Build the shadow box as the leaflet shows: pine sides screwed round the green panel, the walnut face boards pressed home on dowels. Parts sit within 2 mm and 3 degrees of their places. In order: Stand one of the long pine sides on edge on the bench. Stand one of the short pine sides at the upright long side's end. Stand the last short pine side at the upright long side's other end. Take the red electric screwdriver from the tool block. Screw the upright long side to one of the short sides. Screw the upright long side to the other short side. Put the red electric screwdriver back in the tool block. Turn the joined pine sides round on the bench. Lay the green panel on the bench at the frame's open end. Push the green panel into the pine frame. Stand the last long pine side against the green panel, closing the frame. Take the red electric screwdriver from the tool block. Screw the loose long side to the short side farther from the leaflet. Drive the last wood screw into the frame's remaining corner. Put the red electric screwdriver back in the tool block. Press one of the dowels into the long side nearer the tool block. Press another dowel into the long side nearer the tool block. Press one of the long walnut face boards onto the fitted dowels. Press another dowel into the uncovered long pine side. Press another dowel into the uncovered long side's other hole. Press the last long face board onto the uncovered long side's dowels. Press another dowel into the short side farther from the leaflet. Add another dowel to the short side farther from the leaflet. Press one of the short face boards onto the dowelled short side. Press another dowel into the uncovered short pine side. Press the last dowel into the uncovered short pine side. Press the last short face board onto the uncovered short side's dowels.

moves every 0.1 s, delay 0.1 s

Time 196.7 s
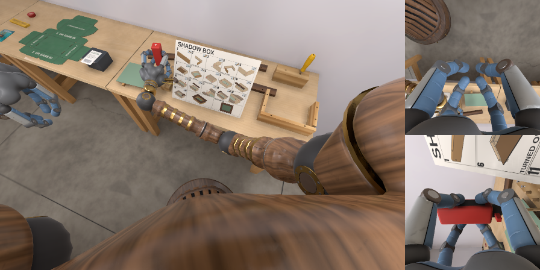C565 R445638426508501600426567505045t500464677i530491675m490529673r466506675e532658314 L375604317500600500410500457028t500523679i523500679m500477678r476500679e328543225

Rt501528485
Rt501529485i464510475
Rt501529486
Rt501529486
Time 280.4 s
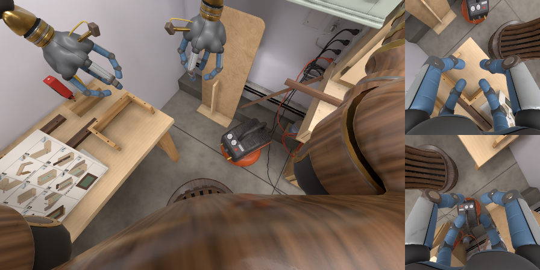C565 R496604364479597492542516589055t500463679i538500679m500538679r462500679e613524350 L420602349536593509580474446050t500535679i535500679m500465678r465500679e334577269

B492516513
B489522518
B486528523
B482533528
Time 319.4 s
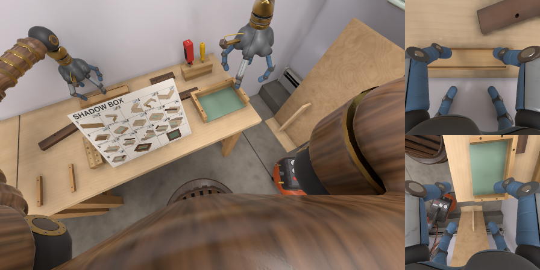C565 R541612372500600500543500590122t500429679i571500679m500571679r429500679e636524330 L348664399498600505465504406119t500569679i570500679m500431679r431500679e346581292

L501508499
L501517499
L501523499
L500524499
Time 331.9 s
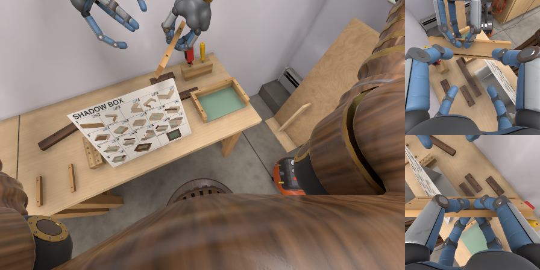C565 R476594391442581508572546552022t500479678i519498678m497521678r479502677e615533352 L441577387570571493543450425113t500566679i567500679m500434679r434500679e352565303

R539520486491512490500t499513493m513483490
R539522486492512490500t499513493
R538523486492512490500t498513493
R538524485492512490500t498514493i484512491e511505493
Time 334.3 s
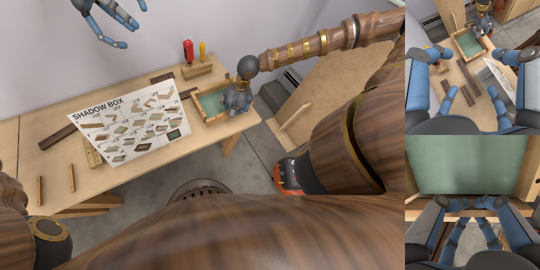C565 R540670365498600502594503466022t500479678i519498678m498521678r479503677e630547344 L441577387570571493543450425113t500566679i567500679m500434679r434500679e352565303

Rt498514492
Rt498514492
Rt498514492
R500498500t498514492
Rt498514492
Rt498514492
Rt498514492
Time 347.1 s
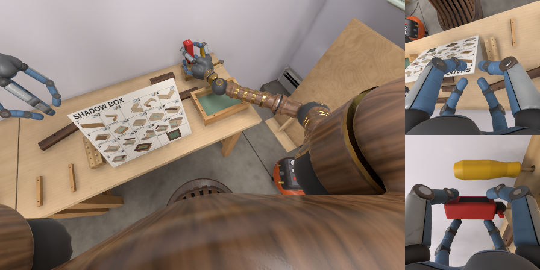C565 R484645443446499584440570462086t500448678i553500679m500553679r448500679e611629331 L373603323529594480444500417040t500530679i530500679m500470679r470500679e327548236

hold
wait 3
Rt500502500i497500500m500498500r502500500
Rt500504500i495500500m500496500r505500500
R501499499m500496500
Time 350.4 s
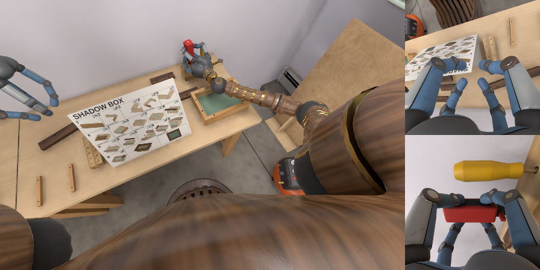C565 R483643444447499585440570462056t500463677i536499677m499539677r462502677e610628332 L367604322527595484447501415052t500536679i535500679m500465679r465500679e327549231

R501475498 L456512487507490504500t500516500i518500500m500482500r482500500e501507467
R501467499i457506473r546492471 L459523489507489505500t500517500i518500500m500482500r482500500
R501462499 L467534492507490505500t500517500i518500500m500482500r482500500
R500460499500501500500 L483544497507491505500t500512500m500487500r487500500e501528480
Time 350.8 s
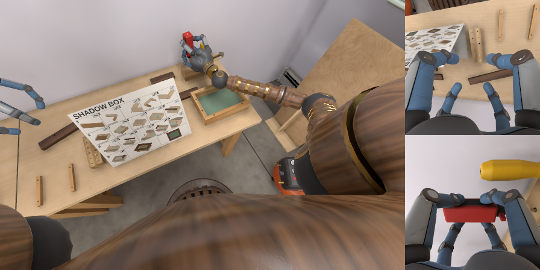C565 R483630444447499585440570463056t500463677i536499677m499539677r462502677e614619338 L349614318523597498461507408095t500558679i557500679m500443679r443500679e327556216

R497458498500502500500e501468521 L498549501505492504500i507500500e501528488
R490457495500506500500i457507473m504455472r546491471e491472526 L508550504504494504500e501528495
R483457493500510500500e478479529 L512550505504496503500e502529499
R476455490500514500500e462486530 L512546505503497502500e501527501
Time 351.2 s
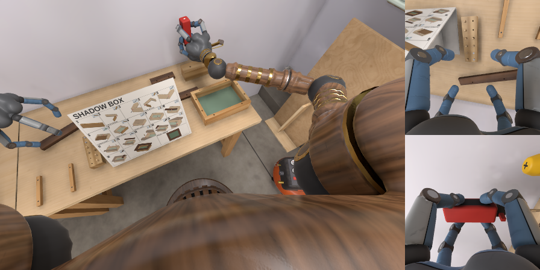C565 R480614443452500588437570466056t500463677i536499677m499539677r462502677e613609345 L349634320519598505468511406108t500564679i563500679m500436679r436500679e328565212

R472457487500516500500e448493531 L512544503502498502500e502527503
R470457486500518500500i457508474r546490471e438494531 L510542503502498501500e502525505
R470457487501518500500e431491530 L509539503
R470457487501518500500 L508532502
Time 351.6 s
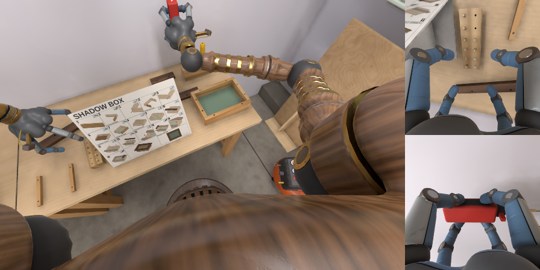C565 R467593438478500597431571484056t500463677i536499677m499539677r462502677e586602361 L354656322518598509471513405109t500564679i564500679m500436679r436500679e329579212

R470458488501518500500 L507524501
R470458487500519500500 L504512500
R471458487500518500500t499530484i457509474m505455472r546489471
R476464488501515500500
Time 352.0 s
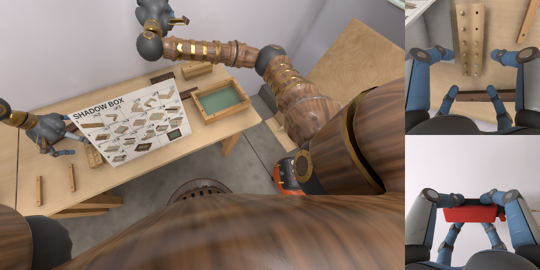C565 R456578433501501600430571500056t500463677i536499677m498539677r462502677e562597368 L355663322517598509471513405109t500564679i564500679m500436679r436500679e330583213

R482472491501512501500 L501498499500500501500
R491484495501507501500 L502498500
hold
hold
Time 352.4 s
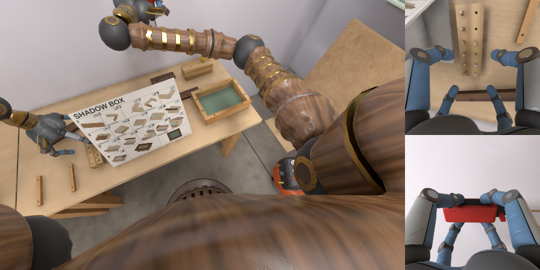C565 R450568431516500599430571511056t500463677i536499677m498539677r462502677e541589370 L356663323517598509471513405109t500564679i564500679m500436679r436500679e331583213

hold
Rt499530484i457510474m506455472r546488471
hold
hold
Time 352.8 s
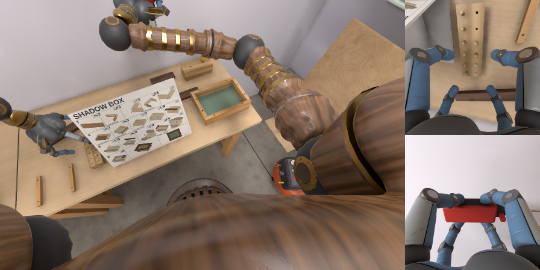C565 R450568431515500599430571511056t500463677i536499677m498539677r462502677e541589369 L356663323517598509471513405109t500564679i564500679m500436679r436500679e330583213

R501498499
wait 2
Rt499530484i458511474m507455472r546487471
hold
L502503499
L504511500
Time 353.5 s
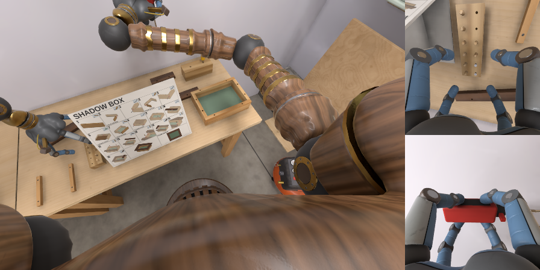C565 R450568431515500599430571511056t500463677i536499677m498539677r462502677e541589369 L356663323517598509471513405109t500564679i564500679m500436679r436500679e330584213

L505519502500499500500
L506524502
Rt499530484i458512474m508455471r546486470 L506524502e502513507
L506521502e502511507
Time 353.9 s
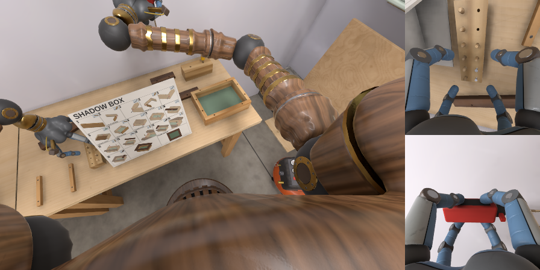C565 R450568431515500599430571511056t500463677i536499677m498539677r462502677e541589369 L358672324517598508472513405109t500564679i564500679m500436679r436500679e332589215

L504517501e502510505
L504513500e502509504
L503509500e501506504
Rt499530484m509455471
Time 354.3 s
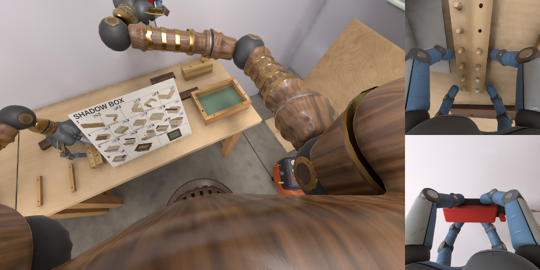C565 R450568431515500599430571511056t500463677i536499677m498539677r462502677e541589369 L359680324517598509472513405109t500564679i564500679m500436679r437500678e332593216

Rt499530484i458513474
Rt499530484
R501499499t499530484r546485470
Rt499530484 Lt500495500i495500500m500505500r504500500
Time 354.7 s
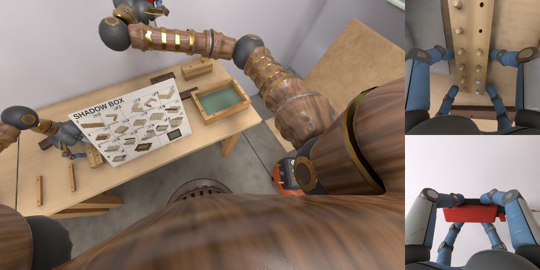C565 R449568431515500599430571511056t500463677i536499677m498539677r462502677e540589369 L359680324516598508472512405108t500564679i564500679m500436679r437500678e332592217

Rt499530484
Rt499530484 Lt500495500i495500500r504500500
Rt499530484m510455471 Lt500495500i495500500m500505500r504500500
Rt499530484 Lt500495500i495500500m500505500r504500500
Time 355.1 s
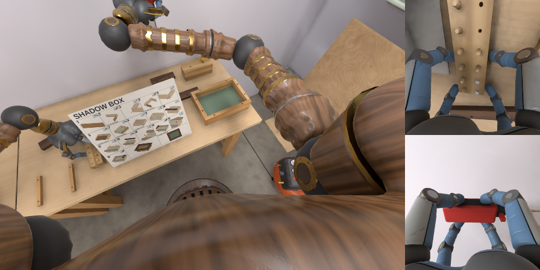C565 R449568431515500599430571511056t500463677i536499677m498539677r462501677e541589369 L359680324516598508472512405100t500560679i559500679m500441679r440500678e332592217

Rt498530484 Lt500495500i495500500m500505500r504500500
Rt498530484i458514474r547484470 Lt500495500i501500500m500499500r504500501
Rt498530484 Lt500499500r504500501
Rt498530484 Lt500501500r504500500
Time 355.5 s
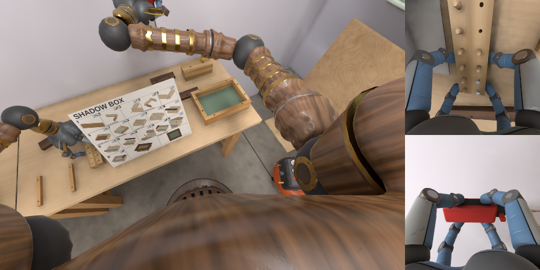C565 R450568431515500599430571511056t500463677i536500677m498539677r462501677e541589369 L359680324516598508472512405092t500555679i556500679m500444679r443500679e332592217

Rt498530484 Lt500501500r505500500
Rt498530484 Lr505500500
Rt498530484m511455471 Lt500497499i496500499m500504499r503500499
Rt498530484 Lt500494499i491500498m500509498r507500498
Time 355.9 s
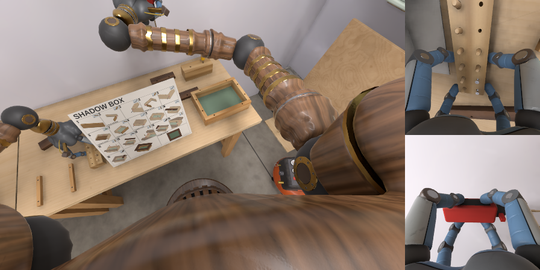C565 R450568431515500599430571511056t500463677i536500677m498539677r462501677e541589369 L359680324516598508472513405093t500555679i557500679m500442679r446500679e332592217

Rt498530484 Lt500491498i486500497m500513497r511500497
Rt498530484i458515474 Li489501498
Rt498530484 Li490502498m498509498
Rt498530484 Li491503498r509498498
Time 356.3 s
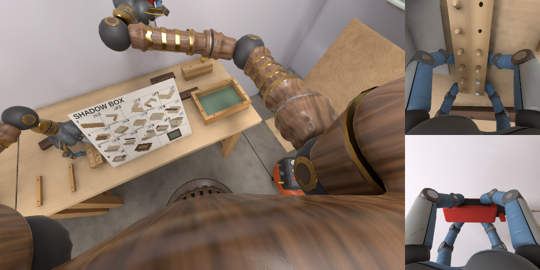C565 R450568431515500599430571511056t500463677i536500677m498539677r462501677e541589369 L359680324516598508472513405087t500552678i554498678m502446678r449502678e332593217

Rt498530484r547483470 Li491504498r509497498
Rt498530484m511454470r547483469
Rt498530484 L500499499m496508498
Rt498530484 L497499497
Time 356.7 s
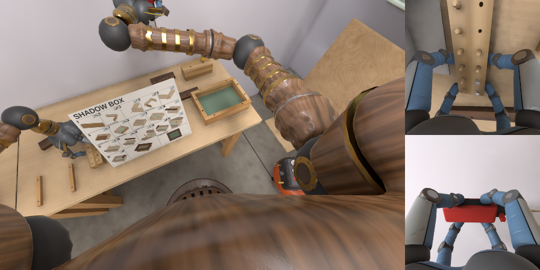C565 R450568431515500599430571511056t500463677i536500677m498539677r462501677e541589369 L359680324516598508472513405087t500552678i554498678m502446678r449502678e332593216

Rt498530484m512455470 L494499496
Rt498530484 L491499495i491506498r508496498
Rt498530484 L490499494
Rt498530484i458516474 L489499494
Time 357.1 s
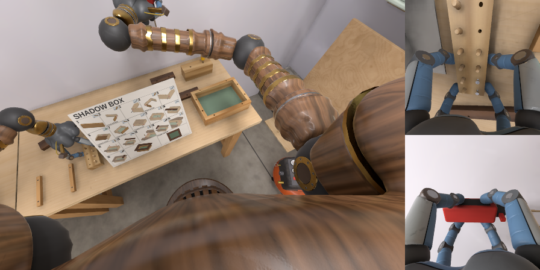C565 R450568431515500599430571511056t500463677i536500677m499539677r462501677e541589369 L356680323517598508472513405087t500552678i554498678m501446678r449501678e332592215

Rt498530484r547482469 L490499494i491506498m495508498r508495498
Rt498530484 L493499495
Rt498530484 L496499497
Rt498530484m513455470
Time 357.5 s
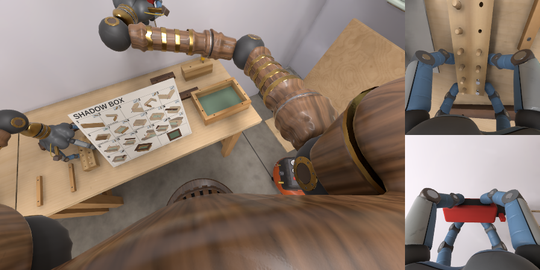C565 R450568431515500599430571511056t500463677i536500677m498539677r462501677e541589369 L351680321517598508472513405087t500552678i554498678m501446678r449501678e333592212

Rt498530484 Li491507498m494508498
Rt498530484
Rt498530484
Rt498530484
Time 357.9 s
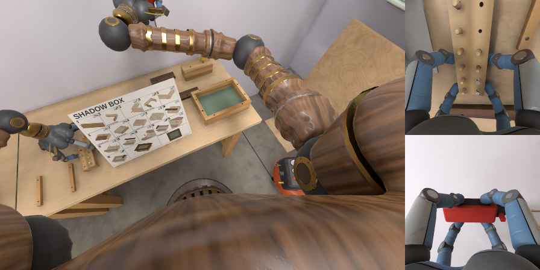C565 R450568431515500599430571511056t500463677i536500677m499539677r462501677e541589369 L351680321516598508472513405087t500552678i553499678m501446678r449501678e333592212

Rt498530484
Rt498530484 L502499500i491508498r509494498
Rt498530484i458517474
Rt498530484r547481469
